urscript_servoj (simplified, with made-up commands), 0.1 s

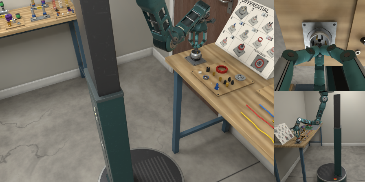R joints -25 15 94 24 -76 143, 455 225 89, 0 0 -100, -45 -89 0, 2, tips 0 -8 152, 8 5 153, -8 5 153. Torso joints 825. Base. Camera -255 -895 830, 23 75 -63, 94 -35 -6
servoj([-0.4384, 0.2554, 1.6369, 0.4251, -1.3324, 2.4929])
rq_move(252)
set_thumb([0.000, -0.008, 0.152])
set_index([0.008, 0.005, 0.153])
set_middle([-0.008, 0.005, 0.153])
set_torso([0.825])
set_base([0.000, 0.000, 0.0000])

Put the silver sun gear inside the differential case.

servoj([-0.4387, 0.2526, 1.6213, 0.4269, -1.3151, 2.4845])
rq_move(255)
set_thumb([0.000, -0.003, 0.150])
set_index([0.001, 0.001, 0.148])
set_middle([-0.001, 0.000, 0.148])
set_base([0.000, 0.000, -0.0003])
